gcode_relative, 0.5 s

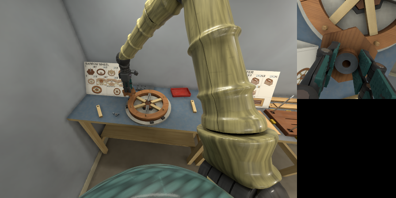R 777 -158 157, -1 -1 -100, -86 51 1, 34. Base. Head -24 43. Camera 125 -35 646, 67 -30 -68, -41 -91 0

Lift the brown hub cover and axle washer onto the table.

G91 G1 X64.8 Y97.0 Z-55.5 A0.0 B0.0 C0.0 S24.7
